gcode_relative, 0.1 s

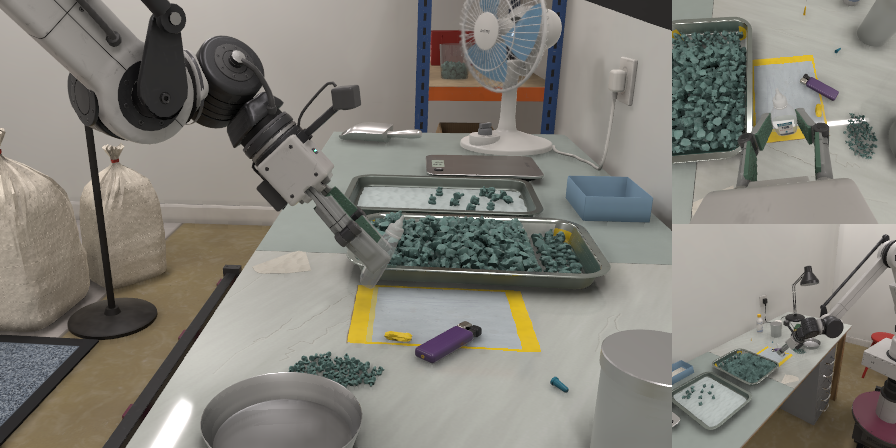R 617 -421 814, 12 -67 -73, -95 -30 12, 35. Base. Camera -17 -646 1074, 87 37 -32, 39 -92 -1

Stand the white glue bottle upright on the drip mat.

G91 G1 X1.1 Y-6.3 Z0.5 A-3.3 B-2.1 C0.3 S32.9
